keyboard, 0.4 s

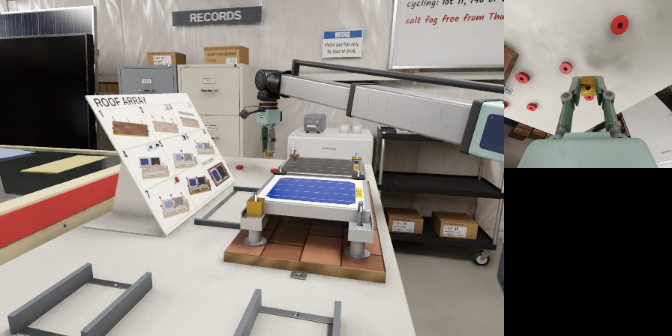R 55 200 1194, 0 100 0, -50 0 86, 25. Base. Camera 1157, 0 22 98, 100 0 0

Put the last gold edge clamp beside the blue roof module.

> d14 r43 s83 q6 x9
